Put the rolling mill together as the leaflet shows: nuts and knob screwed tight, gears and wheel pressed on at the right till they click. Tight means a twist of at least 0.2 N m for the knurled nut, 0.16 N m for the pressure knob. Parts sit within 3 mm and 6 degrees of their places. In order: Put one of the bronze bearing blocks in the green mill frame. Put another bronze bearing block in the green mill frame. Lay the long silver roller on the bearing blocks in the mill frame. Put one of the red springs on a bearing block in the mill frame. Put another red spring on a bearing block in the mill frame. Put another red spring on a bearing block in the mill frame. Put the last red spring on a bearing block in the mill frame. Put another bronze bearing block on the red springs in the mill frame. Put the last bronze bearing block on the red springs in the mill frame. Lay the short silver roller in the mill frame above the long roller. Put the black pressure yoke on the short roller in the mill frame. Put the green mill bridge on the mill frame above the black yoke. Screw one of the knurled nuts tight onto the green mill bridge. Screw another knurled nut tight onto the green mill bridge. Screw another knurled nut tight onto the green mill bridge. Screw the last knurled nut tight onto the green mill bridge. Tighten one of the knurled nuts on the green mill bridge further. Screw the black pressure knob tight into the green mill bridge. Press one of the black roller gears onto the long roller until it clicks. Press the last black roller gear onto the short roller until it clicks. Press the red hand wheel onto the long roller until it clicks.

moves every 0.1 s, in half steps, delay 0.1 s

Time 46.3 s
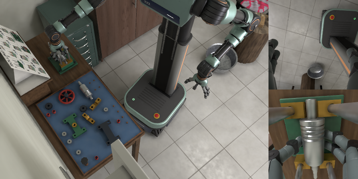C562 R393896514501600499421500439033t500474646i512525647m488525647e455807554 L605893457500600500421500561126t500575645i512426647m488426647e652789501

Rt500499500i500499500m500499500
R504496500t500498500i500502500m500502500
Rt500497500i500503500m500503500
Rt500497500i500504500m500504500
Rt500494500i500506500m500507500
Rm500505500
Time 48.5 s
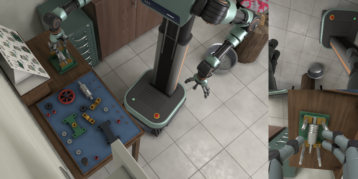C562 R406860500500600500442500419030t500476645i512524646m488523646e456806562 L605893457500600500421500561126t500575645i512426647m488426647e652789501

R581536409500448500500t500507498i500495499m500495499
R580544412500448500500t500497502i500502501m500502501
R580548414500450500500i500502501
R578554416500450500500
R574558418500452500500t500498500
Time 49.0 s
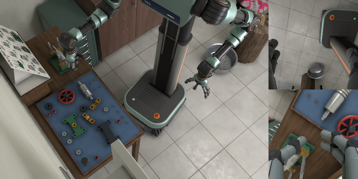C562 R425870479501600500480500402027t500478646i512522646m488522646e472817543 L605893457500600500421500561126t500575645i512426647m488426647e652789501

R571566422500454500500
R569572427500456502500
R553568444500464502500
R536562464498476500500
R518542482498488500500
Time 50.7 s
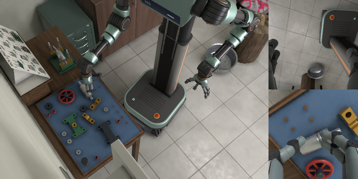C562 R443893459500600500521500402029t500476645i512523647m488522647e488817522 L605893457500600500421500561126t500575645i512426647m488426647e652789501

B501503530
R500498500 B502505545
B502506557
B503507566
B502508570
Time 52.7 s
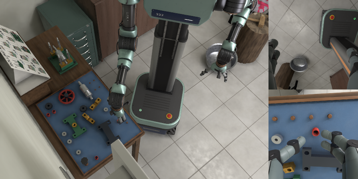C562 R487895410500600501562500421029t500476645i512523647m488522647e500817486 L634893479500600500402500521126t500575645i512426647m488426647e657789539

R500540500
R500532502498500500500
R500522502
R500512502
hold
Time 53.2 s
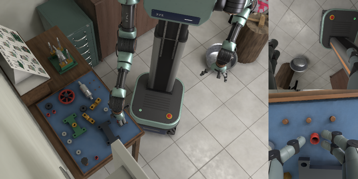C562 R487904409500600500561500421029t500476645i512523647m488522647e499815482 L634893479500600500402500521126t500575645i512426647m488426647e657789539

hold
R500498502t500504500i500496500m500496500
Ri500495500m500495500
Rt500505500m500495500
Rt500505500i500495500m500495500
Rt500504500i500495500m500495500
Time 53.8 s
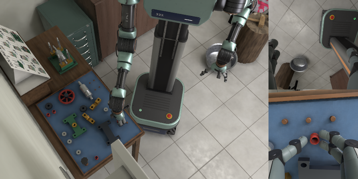C562 R487904409500600500561500421019t500481645i512518647m488517647e499815482 L634893479500600500402500521126t500575645i512426647m488426647e657789539

Rt500504500i500495500m500495500
Rt500504500i500495500m500495500
Rt500504500i500495500m500495500
Rt500501499i500499499m500498499
Rt500505498i500497498m500496498
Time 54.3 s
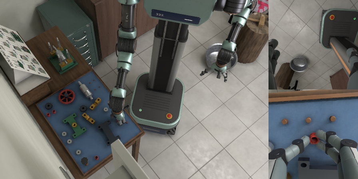C562 R487904409500600500561500421011t500485646i512513647m488512647e499815482 L634893479500600500402500521126t500575645i512426647m488426647e657789539

Rt500509496i500494497m500493497
Rt500510496i500493498m500493497
Rt500510496i500493498m500492497
R500496502
R500482502i500492497
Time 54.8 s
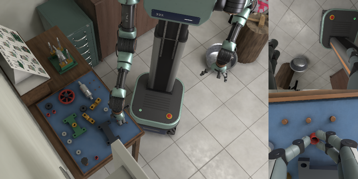C562 R487904409500600500561500421008t500487645i512512646m488512646e499815482 L634893479500600500402500521126t500575645i512426647m488426647e657789539

R495466506
R476444519500502500500
R453428539500504500500
R431424559500506500500
R417428571500506500500
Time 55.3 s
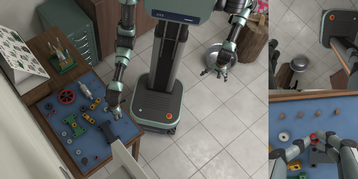C562 R481890414500600500559499420008t500487645i512512646m488512646e498818489 L634893479500600500402500521126t500575645i512426647m488426647e657789539

R411434576502508500500
R409438576502508500500
R409438574502508500500
R409436574500508500500
R413440573500508500500
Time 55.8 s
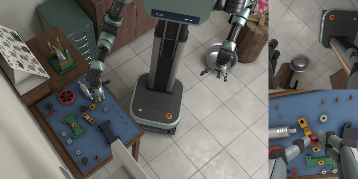C562 R457873434500600500553500415008t500487645i512512646m488512646e476818510 L633893479500600500402500521126t500575645i512426647m488426647e657789539

R413442575502506500500
R422448568502506500500
R427454560500506500500
R438468551500506500500
R456488537500504500500
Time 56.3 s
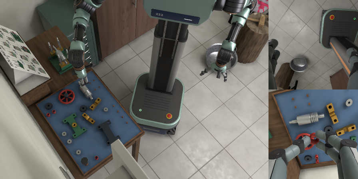C562 R436860452499600500548501412008t500487645i512512646m488512646e444795529 L633893479500600500402500521126t500575645i512426647m488426647e657789539

R473502523
R489504511500502500500
hold
hold
hold
R500498500
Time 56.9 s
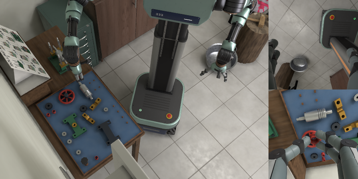C562 R431860456499600500547500412008t500487645i512512646m488512646e435783533 L633893479500600500402500521126t500575645i512426647m488426647e657789539

hold
R502498498
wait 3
B501499498
B505497489
B511493476
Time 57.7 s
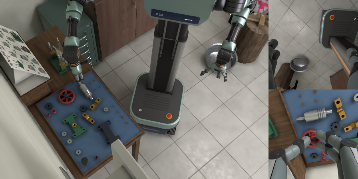C562 R430860456499600500546500411008t500487645i512512646m488512646e435784534 L633893478500600500402500521126t500575645i512426647m488426647e657788537

B517489463
B521485451
B526482441
B529480433
B532478426
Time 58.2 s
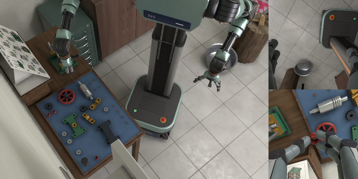C562 R415859469499600500533500406008t500487645i512512646m488512646e431784544 L619893461500600500406500535126t500575645i512426647m488426647e651788517

B532477425
B533476423
B532477425
B529479431
B527481437
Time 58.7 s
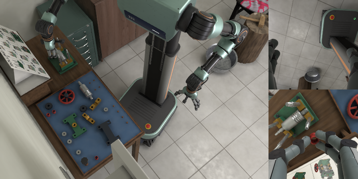C562 R390860498499600500506500400008t500487645i512512646m488512646e427784566 L584893435500600500420500560126t500575645i512426647m488426647e631789480

B523484447
B518488458
B512491470
B507496484
hold
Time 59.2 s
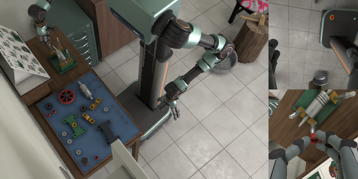C562 R379860521499600500487500401008t500487645i512512646m488512646e428783582 L557893423500600500432500574126t500575645i512426647m488426647e612788458

hold
hold
hold
hold
hold
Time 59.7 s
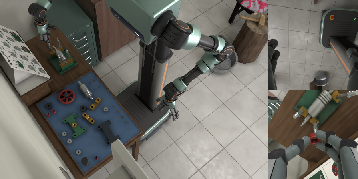C562 R379859522499600501487500401008t500487645i512512646m488512646e428784582 L558893423500600500433500574126t500575645i512426647m488426647e612789458

R496502496496498496500
R497506494493498493500
R498512496
R500520498
R500530498
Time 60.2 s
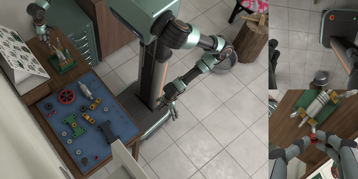C562 R378861521502600497487498401008t500487645i512512646m488512646e428785581 L557893423500600500433500574126t500575645i512426647m488426647e612789458

R502536498
R502540500
R500542500
R500554500
R500562500t500507498i500494498m500494498
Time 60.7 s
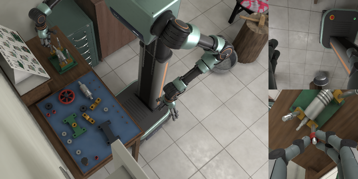C562 R378871521503600497487498401008t500487645i512512646m488512646e433795575 L557893423500600500433500574126t500575645i512426647m488426647e612789458

R498568500t500506498m500495498
R500564500i500495498
R500550498
R500532500
R500514500
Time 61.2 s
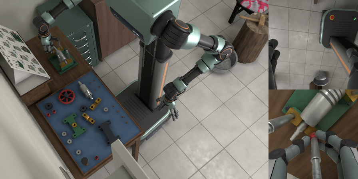C562 R379888521502600497487498401008t500486645i512512646m488511646e438805566 L557893423500600500433500574126t500575645i512426647m488426647e612789458

hold
Rt500507497i500494498
Rt500508497i500493498m500494498
Rt500507497i500495498m500495498
Rt500502499i500498499m500499499
Rt500499500i500501500m500501500
Rt500498500i500502500m500502500
R500502500t500497500i500504500m500504500
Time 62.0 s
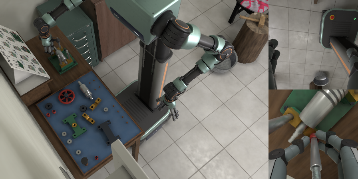C562 R379889521502600497488498401010t500485645i512513646m488512646e439805565 L558893423500600500433500574126t500575645i512426647m488426647e612789458

Rt500496500i500504500m500505500
Rt500494500i500507500m500508500
hold
hold
Rm500502501
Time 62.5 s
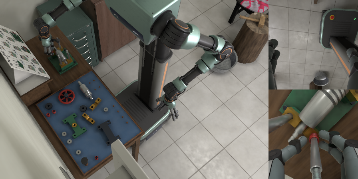C562 R378890521502600497487498401023t500479645i512519646m488519646e439806565 L557893423500600500433500574126t500575645i512426647m488426647e612789458

R500496500
R500480500
R500458500
R500430500
R502406502t500498501i500502501m500502500
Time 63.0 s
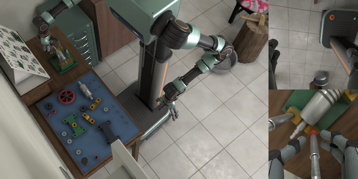C562 R378884520502600497487498401026t500478645i512521646m488521647e438804567 L557893423500600500433500574126t500575645i512426647m488426647e612789458

R502392502
R506392499500498498500t500498500
R525394491501492490500
R548404481500482482500
R574428470497464473500
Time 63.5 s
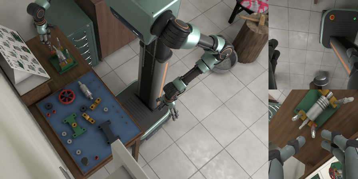C562 R382856520506600498492499400030t500476645i512523647m488523647e427784581 L557893423500600500433500574126t500575645i512426647m488426647e612789458

R589458458494450467500
R575490438484442468500
R553512420473438473500
R535524403470442479500
R523530386468448484500
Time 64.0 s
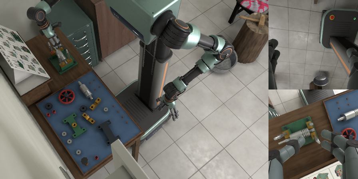C562 R401852502534594493541478412030t500476645i512523647m488523647e432801567 L557893423500600500433500574126t500575645i512426647m488426647e612789458

R514530375469454490500
R508528372472458497500
R506522372476462501500
R506516374479464506500
R504512374483464510500
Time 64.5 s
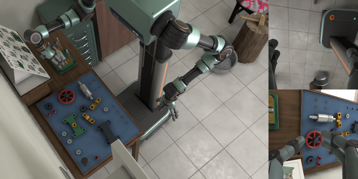C562 R404859467542590485569458442030t500476645i512523647m488523647e438815528 L557893423500600500433500574126t500575645i512426647m488426647e612789458

R500508375488466515500
R494504373492464521500
R486500374495462530500
R471498382501460540500
R453498396507462549500
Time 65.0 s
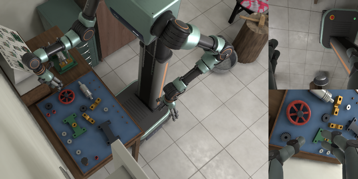C562 R401860437530595491590469469030t500476645i512523647m488523647e441811500 L557893423500600500433500574126t500575645i512426647m488426647e612789458

R450504426507470547500
R456512461506480537500
R471512489503490523500
R486506500
hold
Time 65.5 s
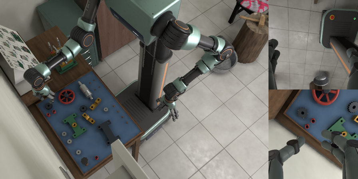C562 R390862422501600500599499488030t500476645i512523647m488523647e443802482 L557893422500600500433500574126t500575645i512426647m488426647e612788458

hold
hold
hold
R502498504
R501500506
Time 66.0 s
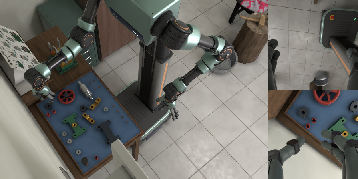C562 R390863422500600500599500488030t500476645i512523647m488523647e443802483 L557893422500600500433500574126t500575645i512426647m488426647e612788458

hold
hold
hold
R500500502 L502500502
R500508502e498508500 L502508502e500510500
R500522502e500524500 L500522502e500526500
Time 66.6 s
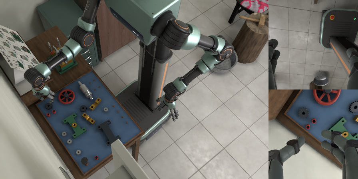C562 R390864423500600500599500488030t500476645i512523647m488523647e443803483 L558894423500600500433500574126t500575645i512426647m488426647e612789458

R502536504e500538500 L500536502e500540500
R500546502e500542500 L500548502e496546502
R500550502e498542500 L500552502e494548503
R500542502e500540500 L500544502e498544502
R502536502e500540500 L502538502e500540500
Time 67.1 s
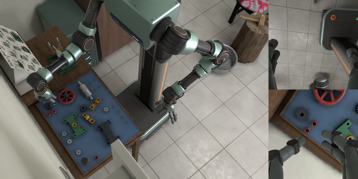C562 R390875423500600500599500488030t500476645i512523647m488523647e442812483 L557905422500600500433500574126t500575645i512426647m488426647e611799458

R502536502e500540500 L502536502e502538500
R502540502e500540500 L502540502e500542500
R502538502e500540500 L500538502e500540500
R500538502e500540500 L500538502e500542500
R500538502e500540498 L500538502e500540500
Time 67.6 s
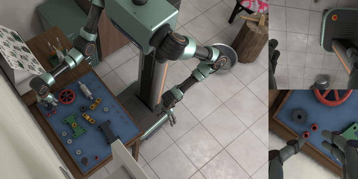C562 R390887423500600500599500488030t500476645i512523647m488523647e443825483 L557917422500600500433500574126t500575645i512426647m488426647e611812458

R500536502e500540500 L502536502e502540498
R502528504e502542498 L502528502e506534497
R502514502e500528498 L502514502e507522495
hold
hold
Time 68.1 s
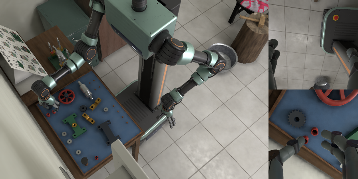C562 R390893423500600500599500488030t500476645i512523647m488523647e443833483 L558923423500600500433500574126t500575645i512426647m488426647e612818458

L500500502
hold
hold
R500510502
R502526500
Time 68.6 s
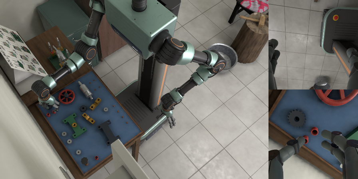C562 R390894423500600500599500488030t500476645i512523647m488523647e443833483 L557923423500600500433500574126t500575645i512426647m488426647e612819458

R502536500
R500540502
R500534504
R502524504
R502514502
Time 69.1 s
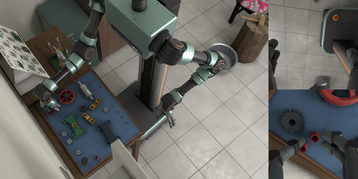C562 R391903423500600500599500488030t500476645i512523647m488523647e441832483 L557923422500600500433500574126t500575645i512426647m488426647e612819458

hold
hold
Rt500501500i500497500m500498500
R500498504502500500500t500505500i500494500m500494500
hold
Rt500505500i500494500m500494500
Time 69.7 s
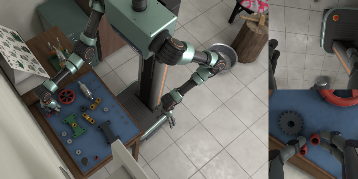C562 R390904423500600501599500488023t500479645i512519647m488519647e441832482 L557923423500600500433500574126t500575645i512426647m488426647e612819458

Rt500505500i500494500m500494500
Rt500505500i500494500m500494500
Rt500505500i500494499m500494499
Rt500505500
Rt500502499m500498499
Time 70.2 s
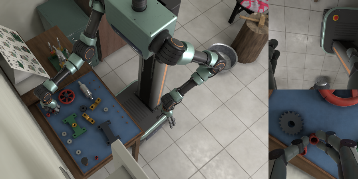C562 R391904423500600501599500488011t500485646i512512647m488513647e441832482 L557923423500600500433500574126t500575645i512426647m488426647e612819458

Rt500506497i500495498m500495498
Rt500509495i500491496m500492497
Rt500510496
Rm500492497
hold
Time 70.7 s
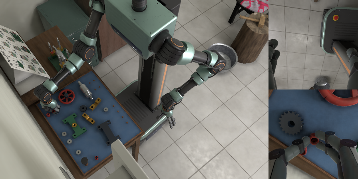C562 R391904423500600501599500488008t500486645i512511646m488511646e441832482 L557923423500600500433500574126t500575645i512426647m488426647e612819458

hold
R502484500
R504466500496502500500
R512446497484510498500
R523434495470518495500
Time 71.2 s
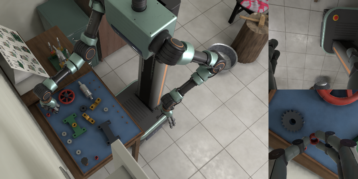C562 R391899422500600498599499486008t500486645i512511646m488511646e442833483 L557923422500600500433500574126t500575645i512426647m488426647e612819458

R531436510462524494500
R532446534460530494500
R534452554461534492500
R533454582471534491500
R530458608485530490500
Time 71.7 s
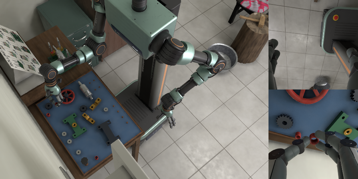C562 R400883432500593464591485461008t500486645i512511646m488511646e457847505 L558923423500600500433500574126t500575645i512426647m488426647e612819458

R526466626499524492500
R519476631513518493500
R512486628525512493500
R506494625531510493500
R496508620535510494500
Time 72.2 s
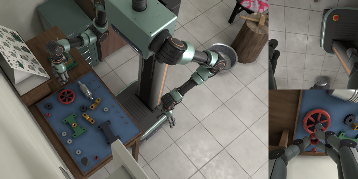C562 R405877465500597475583486445008t500486645i512511646m488511646e455850533 L558923423500600500433500574126t500575645i512426647m488426647e612819458

R489522612537508496500
R487538577527506497500
R492544539514504498500
R496530514
R500510502
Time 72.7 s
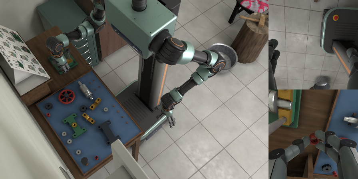C562 R402885483502600494580495440008t500486645i512511646m488511646e452848543 L557923423500600500433500574126t500575645i512426647m488426647e612819458

R500500500502500500500
hold
hold
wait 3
R500498498
hold
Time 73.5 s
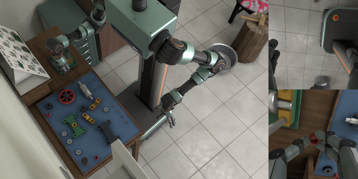C562 R402886483502600495580496440008t500486645i512511646m488511646e452848542 L557923423500600500433500574126t500575645i512426647m488426647e612819458

hold
hold
R502496500 L500496500
R502484500e500484502 L500482500e500484500
R500466500e500466502 L502466500e500466500
R500452502e498456502 L502454502e502454500
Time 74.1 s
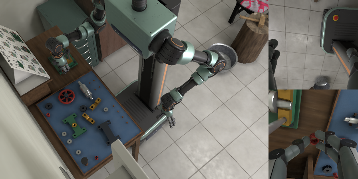C562 R403884482502600495580496440008t500486645i512511646m488511646e452847542 L557921423500600500433500574126t500575645i512426647m488426647e612817458

R500444502e496456502 L502446502e506450497
R500450500e496458502 L500450500e504454496
R500456500e500458500 L500456500e500458500
R502460500e502458500 L500460500e498460502
R502460500e502456500 L500460500e498460502
